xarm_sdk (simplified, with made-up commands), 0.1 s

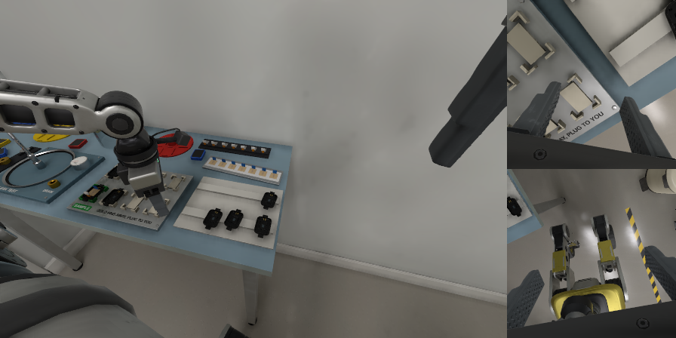R 267 -97 334, 0 0 -100, 0 -100 0, 110. L 289 352 53, -1 0 -100, -64 -76 0, 65. Base. Head 25 42. Camera 116 35 408, 67 31 -67, 42 -91 0
right.set_servo_cartesian([266.7, -96.6, 334.0, -179.9, 0.0, 0.0])
right.set_gripper_position(850)
left.set_servo_cartesian([288.8, 352.2, 52.7, 179.9, 0.3, -40.1])
left.set_gripper_position(504)
base.move(0.0, 0.0, 0.0)
head.move(25.0, 42.1)

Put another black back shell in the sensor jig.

right.set_servo_cartesian([266.8, -96.8, 333.8, -179.9, 0.0, -0.1])
left.set_servo_cartesian([293.9, 329.4, 53.2, 179.8, 0.1, -48.4])
base.move(-0.1, 0.0, 0.0)
